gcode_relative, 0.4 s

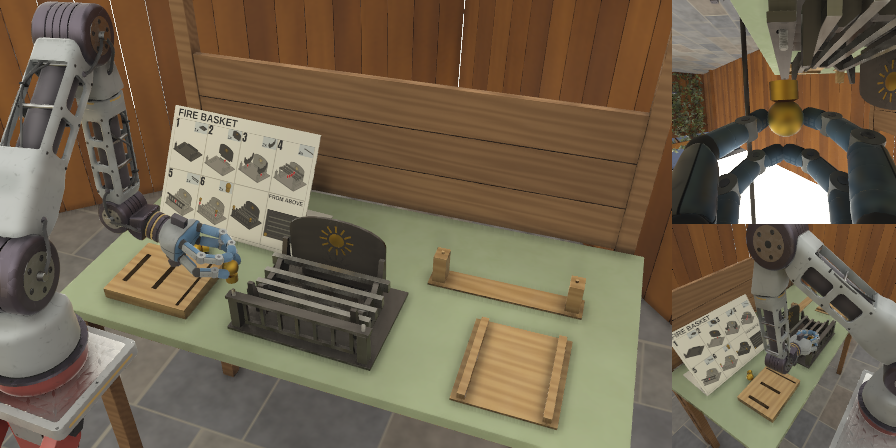R 563 -178 186, -1 -97 -26, 100 -1 0, 27, tips 18 -20 147, 18 24 147, -18 5 142, -18 -7 142. Base. Camera -332 -814 1057, 74 33 -59, 38 -92 -4

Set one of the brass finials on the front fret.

G91 G1 X-0.2 Y0.4 Z-9.3 A-0.3 B-0.1 C0.2 S12.5
